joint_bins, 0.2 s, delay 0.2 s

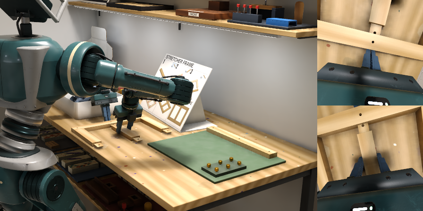R joints 63 58 -86 120 -115 57 7, 405 -156 818, 22 34 -91, 84 -54 0, 39. L joints 58 6 -61 67 -112 92 -71, 486 -29 816, -16 -25 -95, -84 54 0, 2. Torso joints 369. Base. Camera -1180 -1042 1445, 87 40 -28, 42 -91 1

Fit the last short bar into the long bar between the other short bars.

128 125 128 126 128 129 129 51 128 128 128 128 128 128 128 14 128 128 128 128
